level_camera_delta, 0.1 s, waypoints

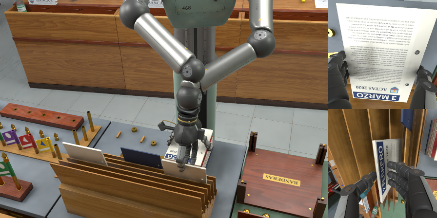R 10 896 836, -11 95 -30, 31 31 90, 21, tips 0 -20 145, 23 19 147, 0 19 146, -23 19 147. L 39 1062 1099, -4 100 3, 94 5 -34, 126, tips 0 82 141, 23 -81 142, 0 -81 142, -23 -81 142. Base. Camera 1165, -4 62 78, 100 6 0

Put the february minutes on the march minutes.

R501504500500500500501t500501500i500500500m500500500r500500500 L500504499500500499500t500485506i500509504m500509504r500509504 B500500500
